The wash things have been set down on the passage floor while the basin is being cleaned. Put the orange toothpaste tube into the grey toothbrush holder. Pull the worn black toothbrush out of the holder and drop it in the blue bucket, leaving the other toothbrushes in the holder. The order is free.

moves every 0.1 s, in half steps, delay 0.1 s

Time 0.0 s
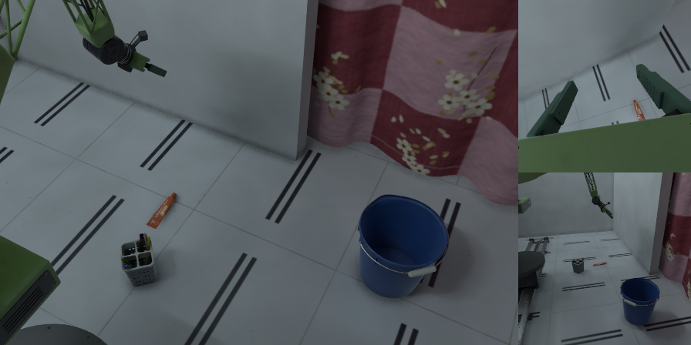C548 R409760605535573558580509440104e381606525

hold
B500504500
B500513501
B500527503
B500540504
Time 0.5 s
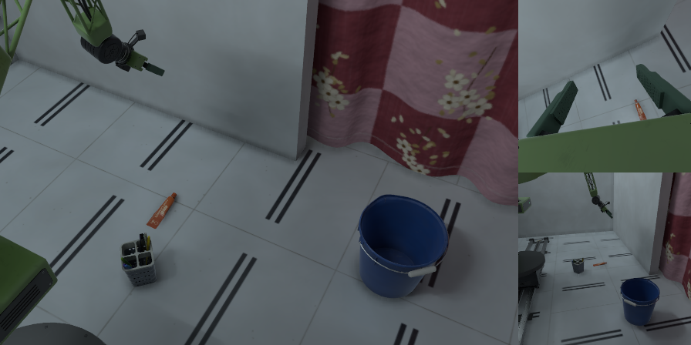C548 R406760607535573558580509441104e379606526

B500550504
B500556505
B501559506
B501559506
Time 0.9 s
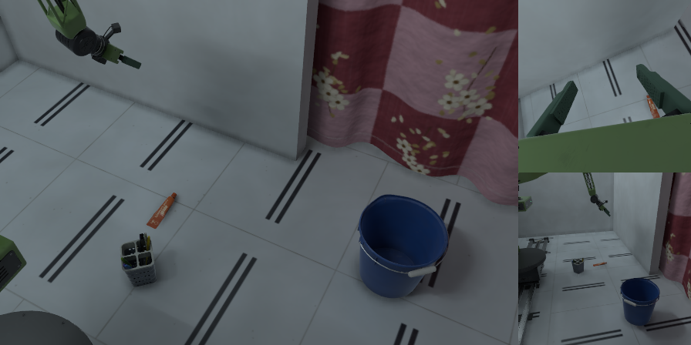C548 R383760618534573559581509442104e359606535

B500555505
B501548504
B502538503
B501526502
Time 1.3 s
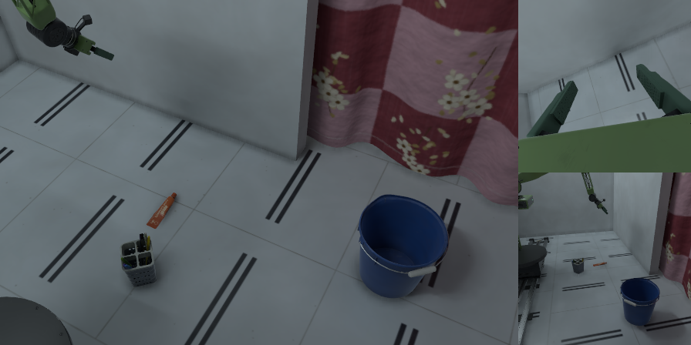C548 R360760629534573559582509443104e336606547

B500513501
hold
hold
hold
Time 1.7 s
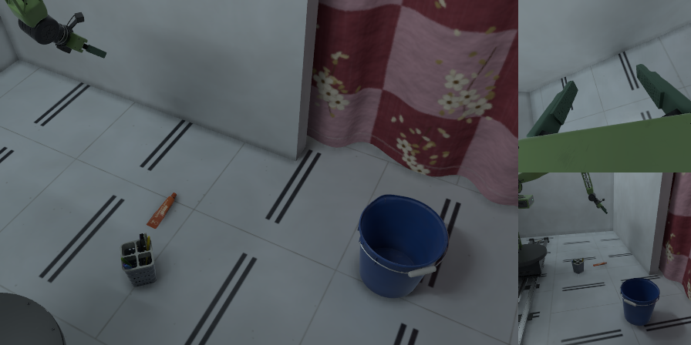C548 R355760632533573559582509443104e329606550

hold
hold
R503508495498504504500
R508520491496510508496
R516540482493522514500
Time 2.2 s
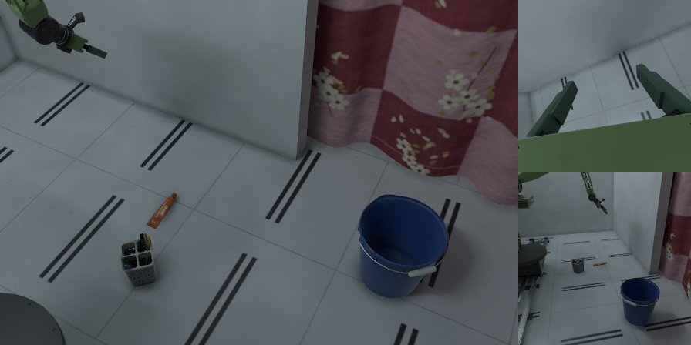C548 R355760631533574558581509442104e329606550

R521556472491530520495
R526570466489538527500
R528576464490542532496
R525580461489544534500
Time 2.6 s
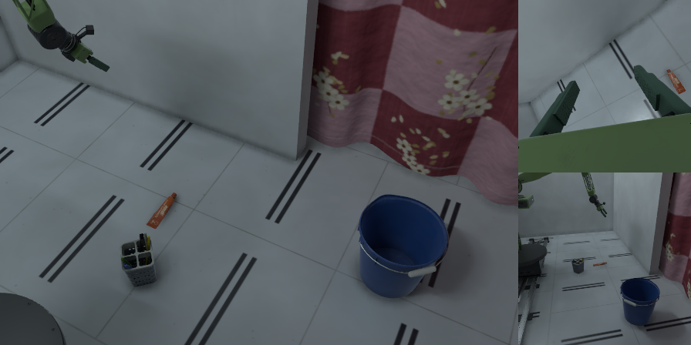C548 R359771626533582547566516426096e333612552

R528578462492546535497
R526576463492546535500
R523576465494544533496
R523572465497544534500
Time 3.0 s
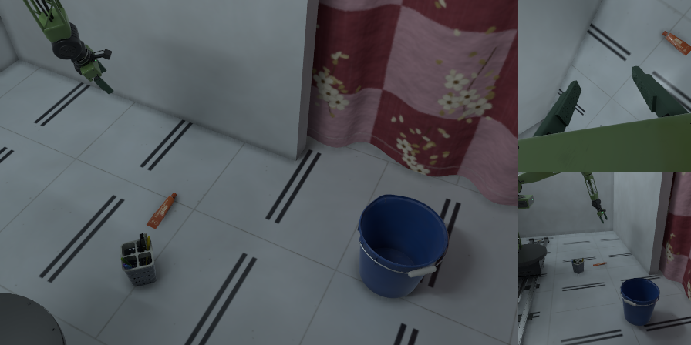C548 R365788618524592532532524408089e342623554

R522572467499546534497
R520566468501548533500
R517558470501546530500
R514544476501540523500
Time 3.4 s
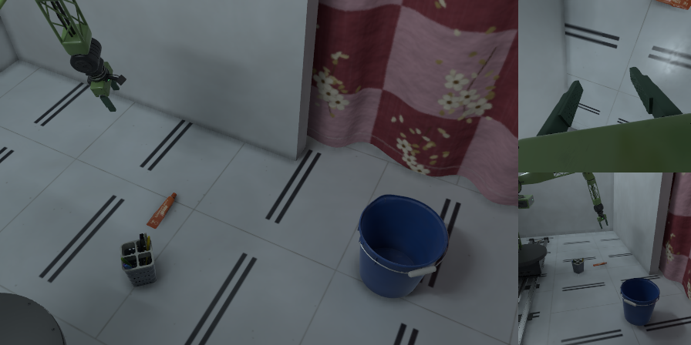C548 R370805610509596525488526404082e355636555

R510532481501532517500
R507526484501526514500
R507530484501528514496
R509536480503540516500
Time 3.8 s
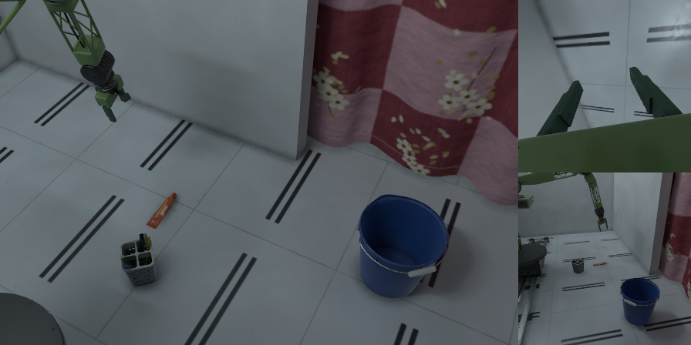C548 R372811607502597524465523409082e359641555

R513542474502550519494
R516544472504552520500
R514544473505552519500
R514544473504554517500
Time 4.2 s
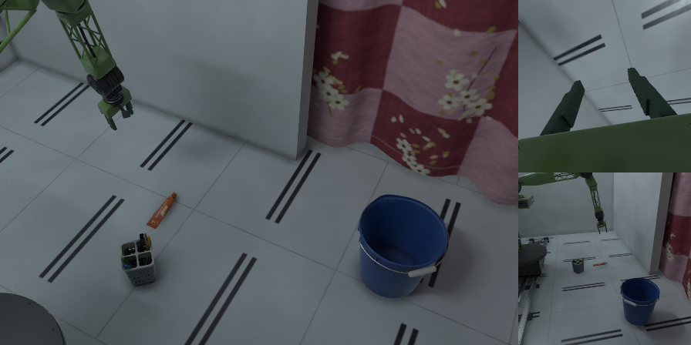C548 R374819602498597525435518426075e365647554

R515548467502556519496
R516546466504556517500
R516550463504554515500
R517554460506554513500
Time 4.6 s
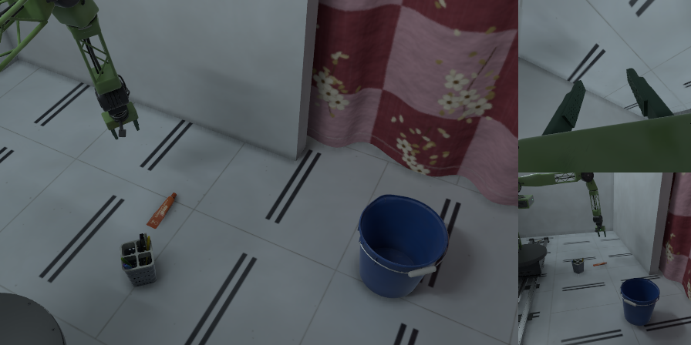C548 R378831594497595530407508464071e372658553

R520558455506554511495
R523568445508554509500
R523574437509552508500
R525578430509546505500
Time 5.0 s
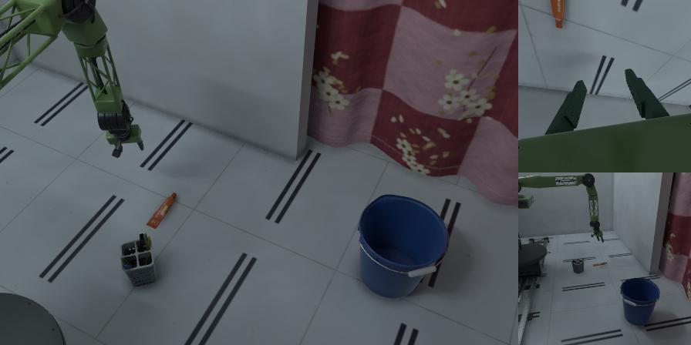C548 R382844584502594535400501503066e377672551

R526576427508538501495
R524578429510532497500
R523578427510526497500
R522578425510522497500
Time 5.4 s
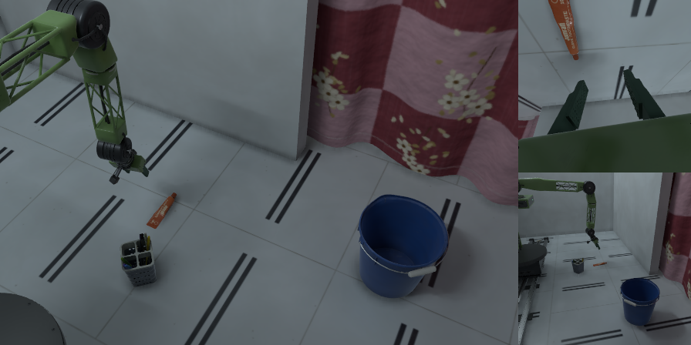C548 R386858570511591540404499528061e381685549

R523576427511520494500
R521572431511518494500
R521566437509514495500
R518554449507510496500
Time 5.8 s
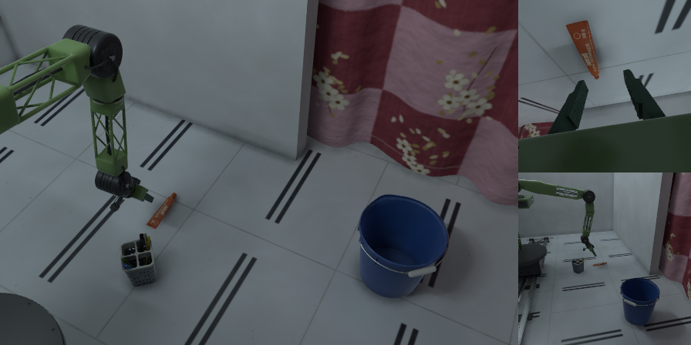C548 R391874555520588544409500542061e387705544

R512542461505508496500
R508526475505506496500
R504516483
R502506493
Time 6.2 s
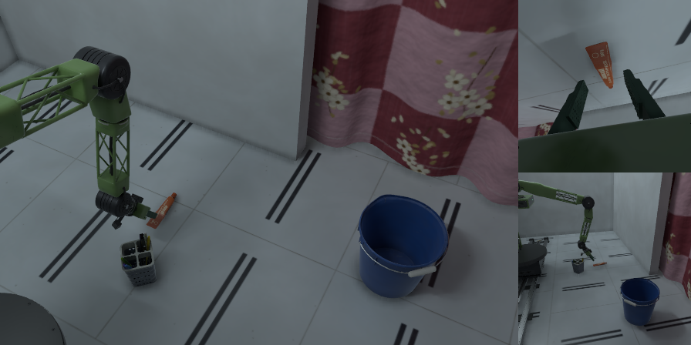C548 R394884546525585546412500548061e390717539

hold
hold
R503506503
R506516511
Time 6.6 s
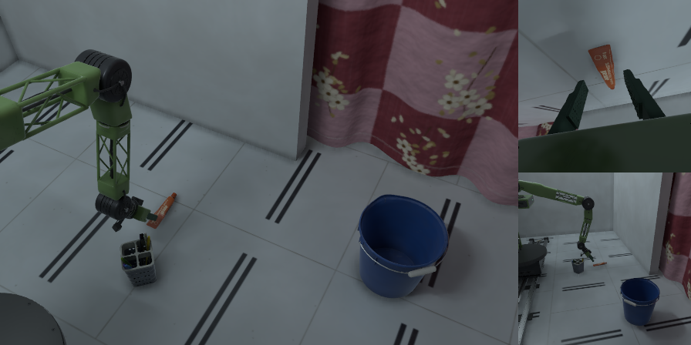C548 R394885545526585547412500548061e390719539

R511530520
R514540527500500500497
R518548532
R518552534500502500494
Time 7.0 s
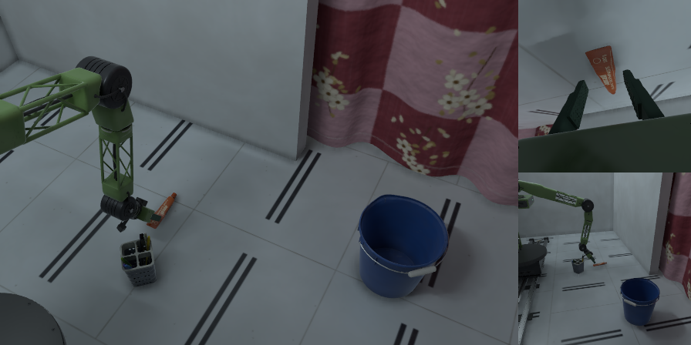C548 R397892550526585546412500548058e390723537

R514548527
R511538520500500500497
R506526511
R504516507
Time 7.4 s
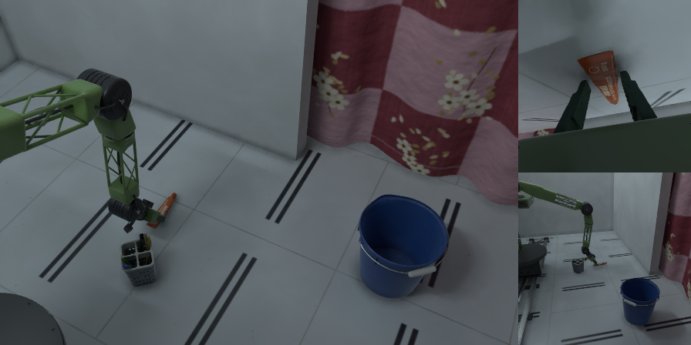C548 R400901555526585546413500549051e388732535

hold
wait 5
R502502499
hold
hold
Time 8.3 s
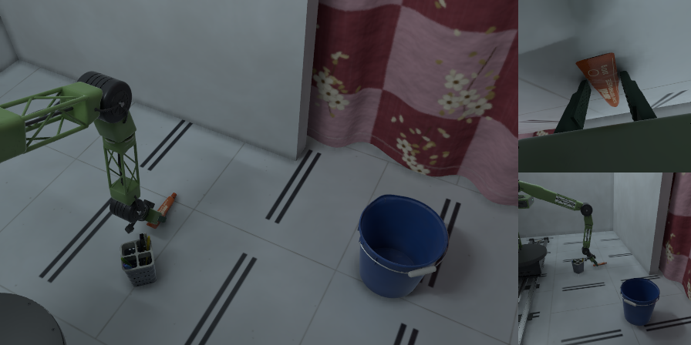C548 R400902556526585546413500548050e388733534

R500502500500500500483
hold
hold
R500500500
hold
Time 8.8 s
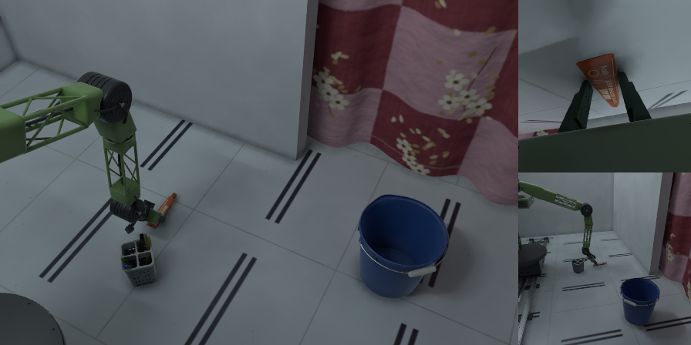C548 R400903555526585546413500549041e388734534

hold
R500498500
R500488500500500500491
R500474500
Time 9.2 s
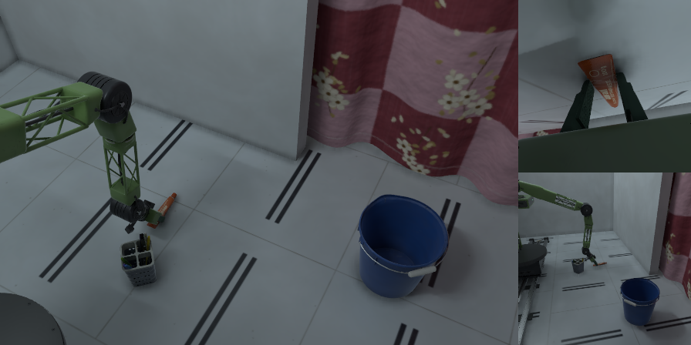C548 R400902555526585546413500549039e388734534

R501450502
R500428500
R502414496499496496504
R504410492497492490500
